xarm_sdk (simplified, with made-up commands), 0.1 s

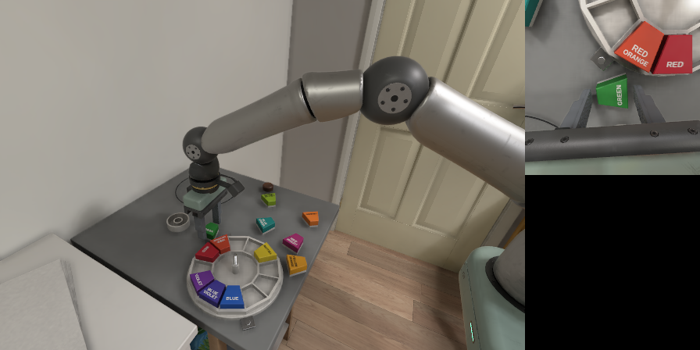R 702 140 849, 0 0 -100, -7 100 0, 54. Base. Camera 353 525 1302, 40 -76 -51, -88 -48 3
arm.set_servo_cartesian([701.7, 139.8, 848.8, 179.9, -0.1, -176.0])
arm.set_gripper_position(419)
base.move(0.0, 0.0, 0.0)

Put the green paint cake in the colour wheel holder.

arm.set_servo_cartesian([701.7, 139.8, 843.8, 179.9, -0.1, -176.0])
base.move(-0.2, 0.0, 0.0)
